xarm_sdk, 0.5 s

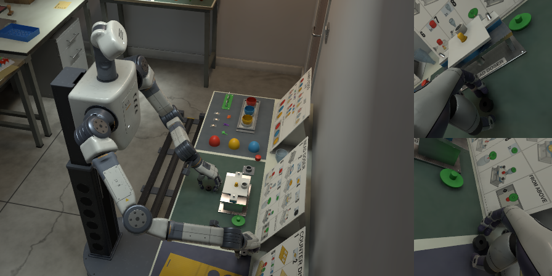R 640 -290 18, 0 0 -100, 57 82 0, 41, tips 15 19 124, 24 75 125, 6 75 125, -10 40 66, -21 39 59. L 442 17 17, 0 0 -100, -100 -9 0, 41, tips 15 -19 125, 24 -75 125, 7 -75 125, -10 -40 66, -21 -39 60. Base. Camera 667 -1271 1405, -14 75 -64, 98 19 2
right.set_servo_cartesian([640.1, -289.6, 18.5, -179.9, -0.2, 145.0])
right.set_gripper_position(367)
right.move_thumb(14.7, 18.5, 124.0)
right.move_index(23.6, 75.0, 125.2)
right.move_middle(6.4, 74.9, 125.2)
right.move_ring(-9.7, 40.0, 65.8)
right.move_little(-21.3, 38.7, 59.4)
left.set_servo_cartesian([442.1, 17.0, 17.4, 179.9, 0.0, -85.0])
left.set_gripper_position(361)
left.move_thumb(15.3, -19.2, 124.6)
left.move_index(23.6, -74.7, 125.4)
left.move_middle(6.8, -75.2, 125.5)
left.move_ring(-9.7, -40.1, 66.1)
left.move_little(-21.5, -39.0, 59.8)
base.move(0.0, 0.0, 0.0)

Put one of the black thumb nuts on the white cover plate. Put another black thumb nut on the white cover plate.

right.set_servo_cartesian([640.4, -289.7, 17.2, -179.9, -0.1, 145.0])
right.set_gripper_position(161)
right.move_thumb(14.7, 29.5, 124.0)
right.move_index(23.6, 63.1, 125.2)
right.move_middle(6.4, 61.7, 125.3)
right.move_ring(-9.8, 40.0, 65.8)
right.move_little(-21.1, 38.6, 59.3)
left.set_servo_cartesian([442.3, 16.9, 16.7, 180.0, 0.0, -85.0])
left.set_gripper_position(136)
left.move_thumb(15.3, -32.2, 124.6)
left.move_index(23.6, -61.5, 125.4)
left.move_middle(6.8, -62.1, 125.5)
left.move_ring(-9.7, -40.1, 66.2)
left.move_little(-21.1, -39.8, 59.4)
base.move(0.0, 0.1, 0.0)
